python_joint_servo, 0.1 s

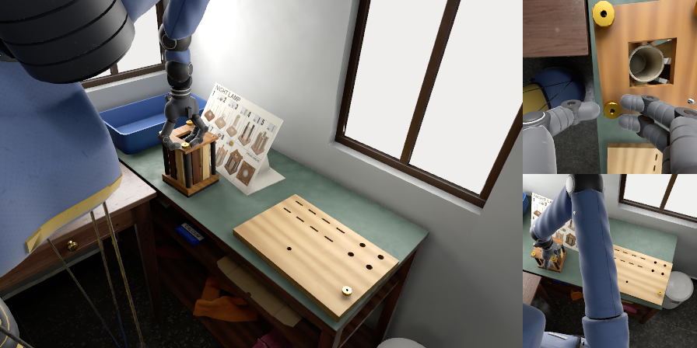R joints 112 -11 -144 106 -29 7 -143, 607 129 966, 0 1 -100, 96 -28 -1, 26, tips 0 -25 159, 15 24 160, -15 23 160. Torso joints 909. Camera -178 -670 1611, 70 44 -56, 56 -83 5
arm.servo_j([1.948, -0.196, -2.513, 1.858, -0.507, 0.120, -2.502])
arm.gripper.move(0.026)
arm.move_thumb(0.000, -0.025, 0.159)
arm.move_index(0.015, 0.024, 0.160)
arm.move_middle(-0.015, 0.023, 0.160)
torso.move(0.909)

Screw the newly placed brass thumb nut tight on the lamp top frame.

arm.servo_j([1.937, -0.180, -2.495, 1.856, -0.534, 0.117, -2.610])
arm.move_thumb(0.000, -0.025, 0.158)
